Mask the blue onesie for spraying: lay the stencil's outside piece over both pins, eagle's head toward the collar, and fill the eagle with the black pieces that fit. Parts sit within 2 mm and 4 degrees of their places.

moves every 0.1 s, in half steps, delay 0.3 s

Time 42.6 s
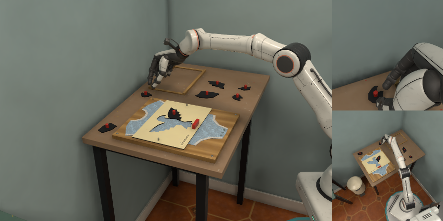C529 R486668622455587479457500590007t521546677i523587678m508562605r486557594l470556584e610612539

R476528499t500505499m500500499r500500499
R481526501t500502500i500499500m499500500r500499500
R490520499t500502499i500498499
R499514498t500499500i500500501m500500501
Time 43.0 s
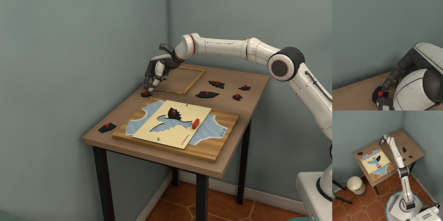C529 R481674622455587478457501590006t521547677i523586678m508562605r486557594l470556584e607616540

Ri500500501
Rt499498501i500501500
R501506497t498498501
hold
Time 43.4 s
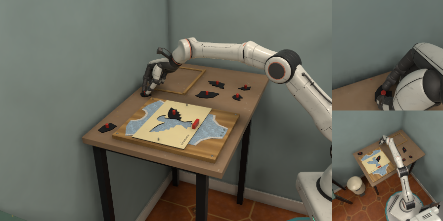C529 R479677623455587478457500590003t523549676i523585678m508562605r486557594l470556584e605619541

Rt497497501
R502502496i499500501
R502498496t498500501
R502496496t499504500i500496500
Rt499505500i500494500
Rt499506500i500494500
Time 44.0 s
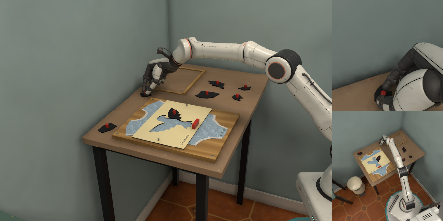C529 R479677623455587478457500590003t522549677i523585678m508562606r486557594l470556584e605619541

Rt500501499i500499499
Rt500505498i501495498m500500498r500501498l500500499
Rm501499495r500500496l500500496
R502498499t500504499i500497499r500500496
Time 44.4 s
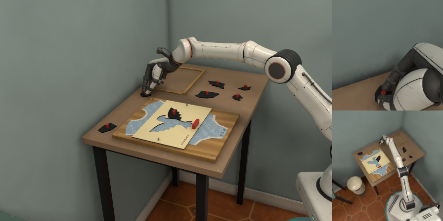C529 R479677622455587479457500590000t521552677i522582679m508562606r486557594l470556584e605618541

Rt500503499m500500495r500500496l501501496
Rm500500496r500501497l501501497
Rr500501497
R502496496m500500497r499502498
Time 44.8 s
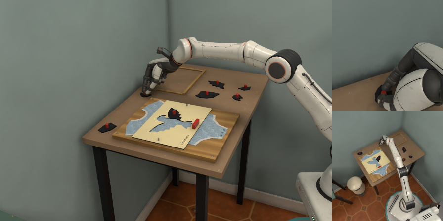C529 R479677622455587479457500590000t522552676i523581678m509561602r486557590l470556581e605618541

R503484491500502500500
R507470481500504500500
R512454471500512500500
R513446462500522500500
